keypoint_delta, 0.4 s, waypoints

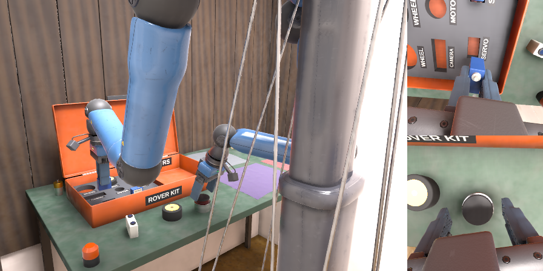R 0 424 929, -30 93 23, 61 0 79, 76. L -320 369 894, 0 100 0, 56 0 -83, 19. Base. Camera 492, 0 24 97, 100 -1 0

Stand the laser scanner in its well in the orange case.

R501535500499500501499500501 L509533514491499518510499485 B500500500
